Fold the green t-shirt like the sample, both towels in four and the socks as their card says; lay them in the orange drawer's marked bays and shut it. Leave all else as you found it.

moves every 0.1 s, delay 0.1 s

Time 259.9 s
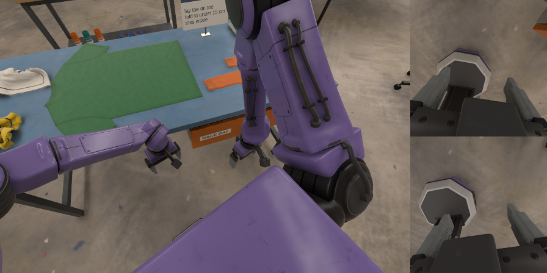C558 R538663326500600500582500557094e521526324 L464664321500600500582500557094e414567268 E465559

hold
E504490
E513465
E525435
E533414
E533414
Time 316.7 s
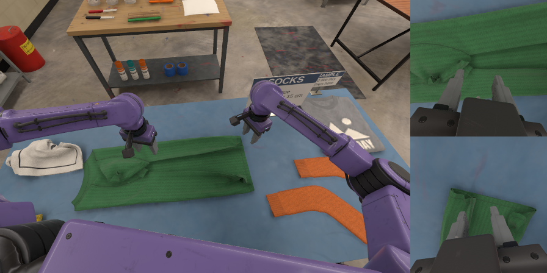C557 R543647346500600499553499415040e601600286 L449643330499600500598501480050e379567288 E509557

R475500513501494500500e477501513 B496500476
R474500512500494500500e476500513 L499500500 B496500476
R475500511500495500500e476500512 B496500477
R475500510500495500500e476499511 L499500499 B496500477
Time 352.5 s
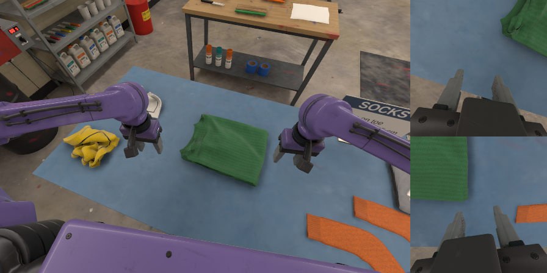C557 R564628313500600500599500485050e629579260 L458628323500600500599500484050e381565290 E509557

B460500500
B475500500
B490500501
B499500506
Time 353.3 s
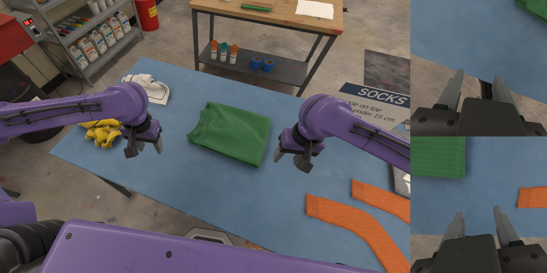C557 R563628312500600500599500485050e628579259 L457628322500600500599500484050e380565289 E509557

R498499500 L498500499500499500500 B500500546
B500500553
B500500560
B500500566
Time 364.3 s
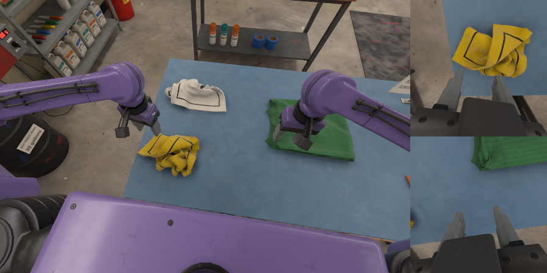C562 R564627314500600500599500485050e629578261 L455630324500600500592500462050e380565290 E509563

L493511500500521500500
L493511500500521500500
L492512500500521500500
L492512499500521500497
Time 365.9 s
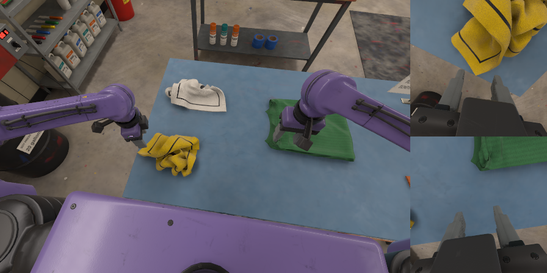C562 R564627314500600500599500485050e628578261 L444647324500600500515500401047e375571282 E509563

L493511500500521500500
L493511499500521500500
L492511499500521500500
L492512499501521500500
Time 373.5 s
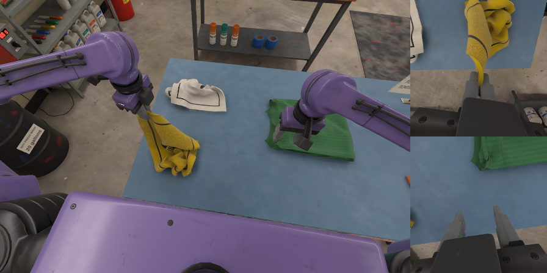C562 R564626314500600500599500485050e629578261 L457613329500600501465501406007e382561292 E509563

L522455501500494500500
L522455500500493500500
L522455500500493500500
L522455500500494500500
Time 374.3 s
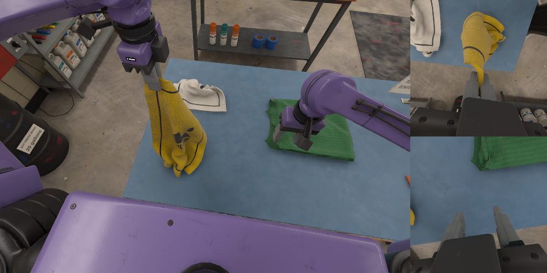C562 R564627314500600500599500485050e628578261 L472582329500600500480500402007e395541300 E509563

L514470500
hold
hold
hold
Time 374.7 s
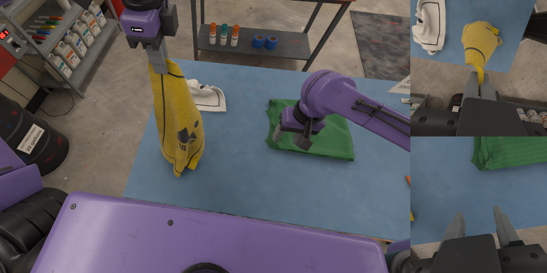C562 R564627314500600500599500485050e628578261 L478570329499600500485500401007e401534300 E509563

hold
hold
hold
hold
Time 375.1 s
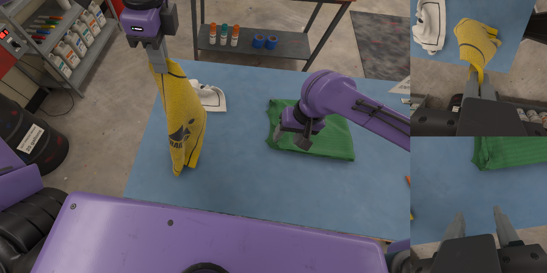C562 R564627314500600500599500485050e629578261 L478570329500600500485500401007e402534300 E509563

hold
L500500500
hold
hold
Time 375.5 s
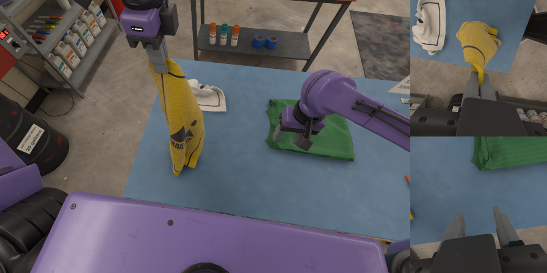C562 R564627314500600500599500485050e628578261 L478570329500600500485500401007e402534300 E509563

hold
hold
hold
hold
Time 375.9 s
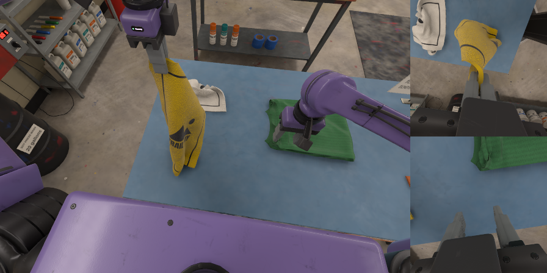C562 R564627314500600500599500485050e628578261 L478570329500600500485500401007e402534300 E509563

hold
hold
hold
hold
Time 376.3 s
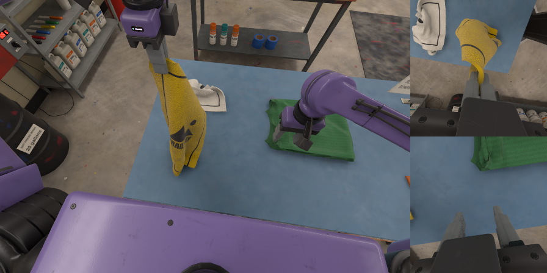C562 R564627314500600500599500485050e628578261 L478570329500600500485500401007e402534300 E509563

hold
hold
hold
hold
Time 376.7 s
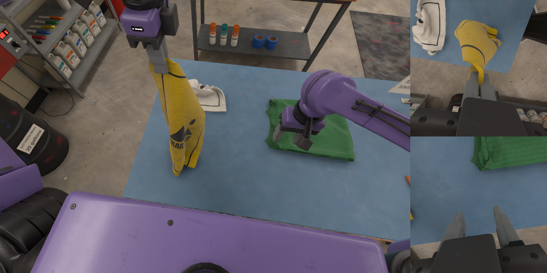C562 R564627314500600500599500485050e628578261 L478570329500600500485500401007e402534300 E509563

hold
hold
hold
hold
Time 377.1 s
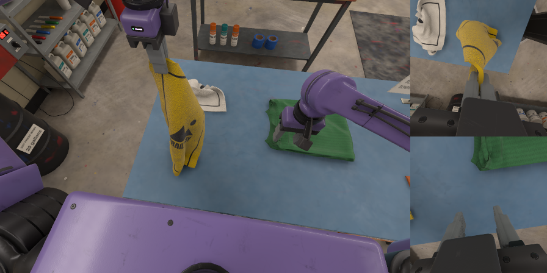C562 R564627314500600500599500485050e628578261 L478570329500600500485500401007e402534300 E509563

hold
hold
hold
hold
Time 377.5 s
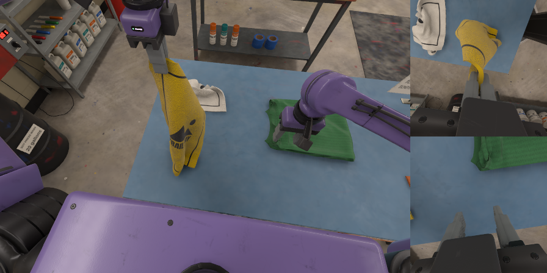C562 R564627314500600500599500485050e628578261 L478570329500600500485500401007e402534300 E509563

hold
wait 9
L507503509
L515506518
L521508525
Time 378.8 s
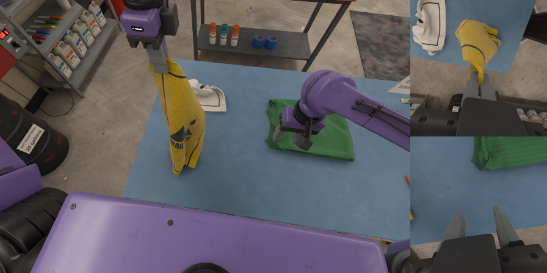C562 R564627314500600500599500485050e629578261 L478570330500600500485500401007e402534301 E509563

L522509526
L522509526
L521509525e524507517
L521508525
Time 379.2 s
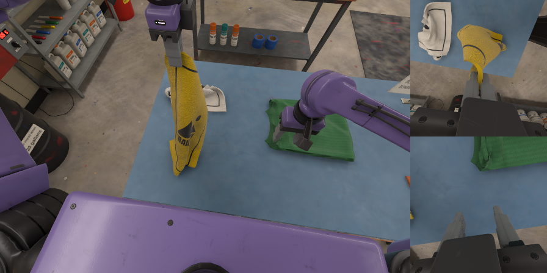C562 R564627314500600500599500485050e628578261 L486574338499600500485499401007e410534306 E509563

L521509525
L520514525
L518520525
L516524524
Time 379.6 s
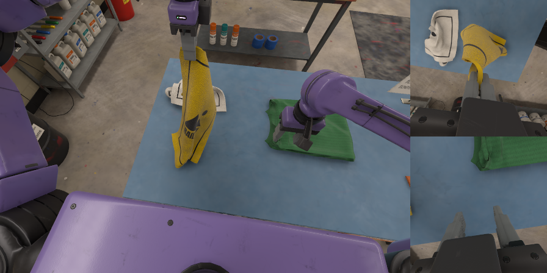C562 R564627314500600500599500485050e628578261 L493577347499600500485499401007e419536311 E509563

L515525523
L515525523e519518513
L516525523
L516525523
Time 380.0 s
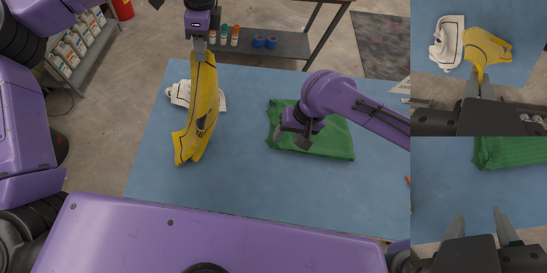C562 R564627314500600500599500485050e629578261 L499585356499600500485500401007e426541316 E509563

L515523522
L511516515
hold
hold
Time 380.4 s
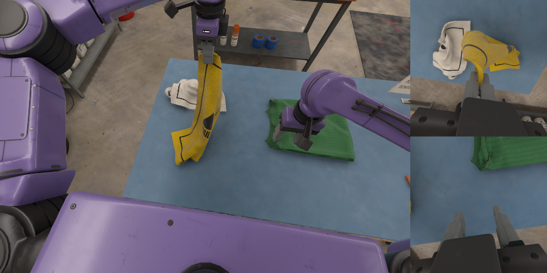C562 R564627314500600500599500485050e628578261 L504593363499600499485499401007e433546319 E509563

hold
L499500500
hold
hold
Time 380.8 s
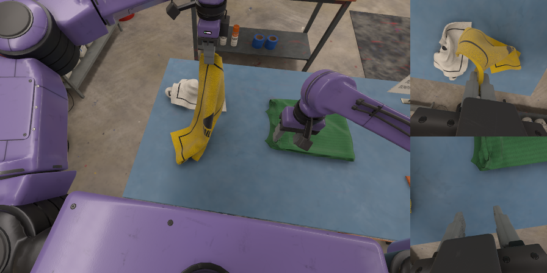C562 R564627314500600500599500485050e629578261 L505594363500600500485500401007e434546319 E509563

hold
hold
hold
hold
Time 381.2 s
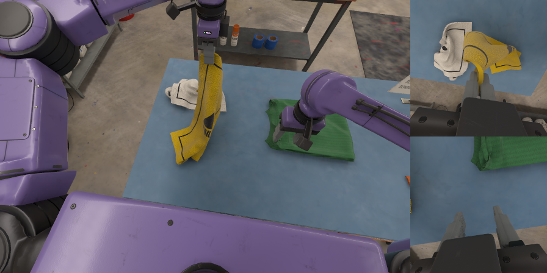C562 R564627314500600500599500485050e628578261 L504594364500600500485500401007e434547319 E509563

hold
hold
hold
hold
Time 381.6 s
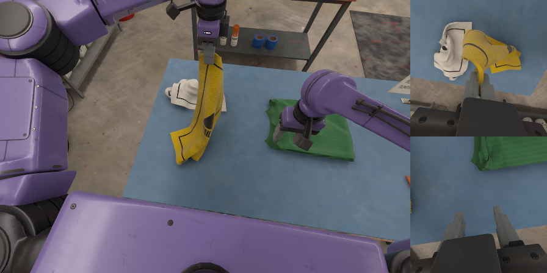C562 R564627314500600500599500485050e628578261 L504594364500600500485500401007e434547319 E509563

hold
hold
hold
hold
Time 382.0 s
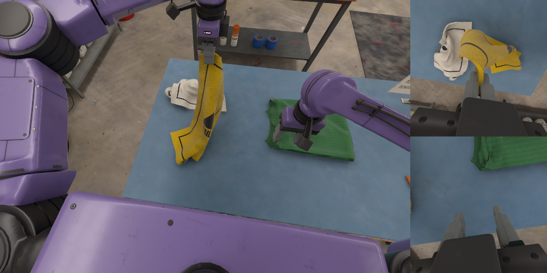C562 R564627314500600500599500485050e628578261 L504594364500600500485500401007e434547319 E509563

hold
hold
R503501498500494500500 L505500495500506500500
R506501497500489500500 L511500491500513500500
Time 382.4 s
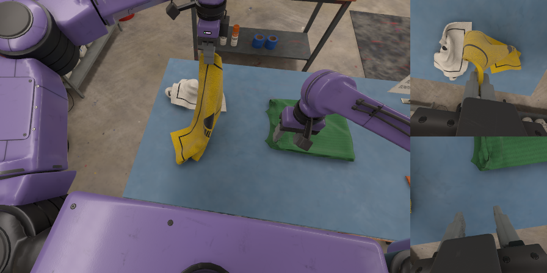C562 R564627314500600500599500485050e628578261 L504594364500600500485500401007e434547319 E509563

R508502496500485500500 L515500488500519500500
R508502496500484500500 L516500488500520500500e508507503
R509502496500483500500 L516500488500520500500
R508502496500483500500 L516500488500520500500
